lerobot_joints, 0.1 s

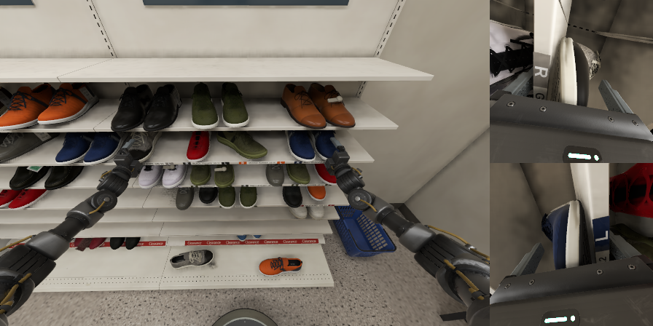R joints 37 42 -50 77 21 -13 -36, 765 -408 1047, 100 2 1, 1 0 -100, 110. L joints 33 47 -39 71 15 -4 -34, 751 510 1047, 100 2 1, -1 0 100, 110. Torso joints 827. Base. Head 0 42. Camera 135 0 1530, 74 0 -67, 0 -100 0
{"right_j1.pos": 37.1, "right_j2.pos": 42.5, "right_j3.pos": -50.4, "right_j4.pos": 77.3, "right_j5.pos": 21.2, "right_j6.pos": -13.4, "right_j7.pos": -35.7, "right_grip.pos": 100, "left_j1.pos": 32.6, "left_j2.pos": 46.9, "left_j3.pos": -39.3, "left_j4.pos": 71.2, "left_j5.pos": 14.7, "left_j6.pos": -3.8, "left_j7.pos": -33.8, "left_grip.pos": 100, "t1.pos": 827.2, "forward.pos": 0.0, "left.pos": 0.0, "turn_left.pos": 0.0, "pan.pos": -0.1, "tilt.pos": 42.0}

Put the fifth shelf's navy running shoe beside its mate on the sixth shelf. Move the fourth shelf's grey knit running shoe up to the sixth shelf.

{"right_j1.pos": 34.4, "right_j2.pos": 45.1, "right_j3.pos": -50.0, "right_j4.pos": 83.0, "right_j5.pos": 22.4, "right_j6.pos": -16.0, "right_j7.pos": -36.2, "right_grip.pos": 100, "left_j1.pos": 28.9, "left_j2.pos": 49.7, "left_j3.pos": -38.5, "left_j4.pos": 77.3, "left_j5.pos": 16.0, "left_j6.pos": -6.7, "left_j7.pos": -33.3, "left_grip.pos": 100, "t1.pos": 827.2, "forward.pos": 0.0, "left.pos": 0.0, "turn_left.pos": 0.0, "pan.pos": 0.0, "tilt.pos": 42.0}
